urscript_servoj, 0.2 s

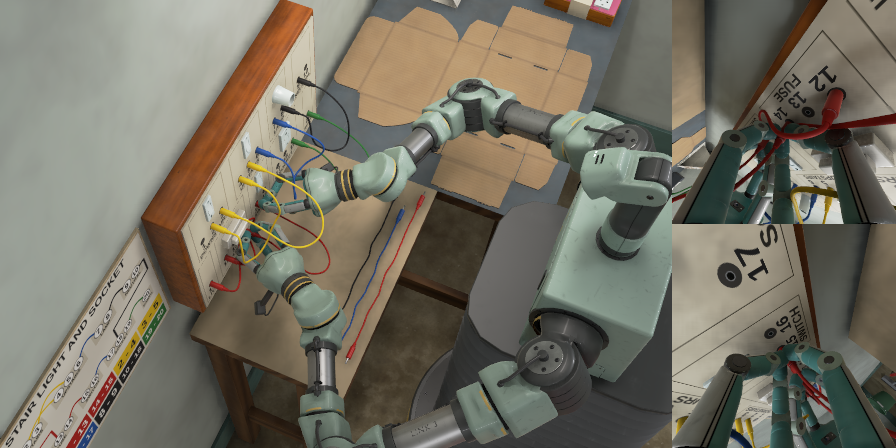R joints 62 24 -74 106 24 -65 -39, 640 31 204, 84 45 -30, -54 69 -48, 0, tips 0 -2 142, 9 1 145, -9 0 144. L joints 62 45 -79 111 5 -40 -18, 636 102 201, 85 -50 -18, 53 80 28, 5, tips 0 9 142, 8 -8 145, -8 -7 144. Torso joints 366. Base. Camera 155 766 1660, 20 -45 -87, -91 -41 0
servoj([1.0852, 0.4145, -1.2866, 1.8531, 0.4174, -1.1321, -0.6841]) # right
rq_move(255) # right
set_thumb([0.000, -0.002, 0.142]) # right
set_index([0.009, 0.001, 0.145]) # right
set_middle([-0.009, 0.000, 0.144]) # right
servoj([1.0858, 0.7924, -1.3836, 1.9332, 0.0796, -0.6978, -0.3192]) # left
rq_move(246) # left
set_thumb([0.000, 0.009, 0.142]) # left
set_index([0.008, -0.008, 0.145]) # left
set_middle([-0.008, -0.007, 0.144]) # left
set_torso([0.366])
set_base([0.000, 0.000, 0.0000])

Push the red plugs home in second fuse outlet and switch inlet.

servoj([1.0869, 0.4078, -1.2891, 1.8342, 0.4139, -1.1212, -0.6878]) # right
rq_move(230) # right
set_thumb([0.000, 0.006, 0.136]) # right
set_index([-0.013, -0.008, 0.129]) # right
set_middle([0.012, -0.009, 0.129]) # right
servoj([1.0912, 0.7828, -1.3847, 1.9109, 0.0787, -0.6870, -0.3231]) # left
rq_move(240) # left
set_thumb([0.000, -0.003, 0.136]) # left
set_index([-0.012, 0.007, 0.129]) # left
set_middle([0.011, 0.007, 0.129]) # left
